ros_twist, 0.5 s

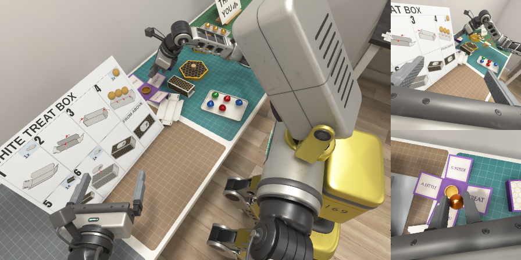R 576 -247 96, 57 14 -81, 24 -97 0, 26. L 406 219 243, 35 -90 -25, -92 -38 6, 110. Base. Camera 163 343 721, 21 -52 -83, -93 -36 -2

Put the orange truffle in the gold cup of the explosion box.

right_twist: {linear: {x: 0.053, y: 0.041, z: -0.037}, angular: {x: 0.00, y: 0.00, z: -0.71}}
right_gripper: {position: 0.024}
left_twist: {linear: {x: -0.071, y: -0.121, z: -0.176}, angular: {x: 0.03, y: -0.09, z: -0.20}}
left_gripper: {position: 0.110}
cmd_vel: {linear: {x: 0.000, y: 0.000}, angular: {z: 0.000}}
